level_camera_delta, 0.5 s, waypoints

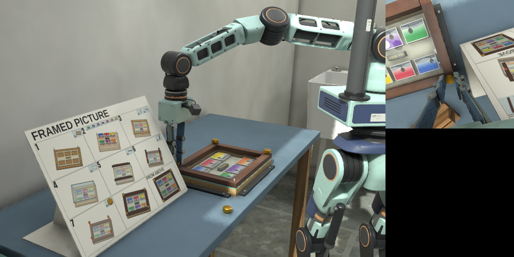R -41 450 1174, 0 100 0, -52 0 -85, 22. Base. Camera 516, 1 29 96, 100 -2 0

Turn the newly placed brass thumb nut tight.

R500501499501624500489 B500500500
